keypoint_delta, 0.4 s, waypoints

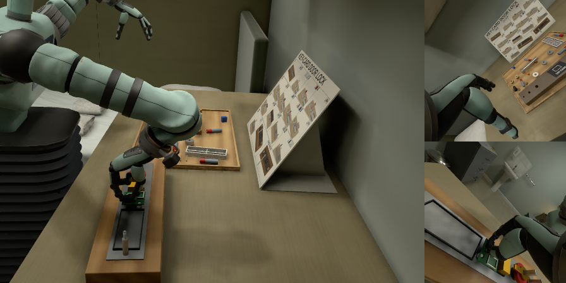R -147 435 674, -1 100 2, -100 -1 7, 2, tips 13 28 104, 15 49 105, 5 37 56. L -247 242 1329, 0 100 0, -99 0 -12, 81, tips 13 10 103, 18 -89 104, 3 -90 105. Base. Camera 1327, 2 41 91, 100 -5 0

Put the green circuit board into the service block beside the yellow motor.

R500506500495500501504500500t502516494i501485494m500500500 L500500500 B500500500
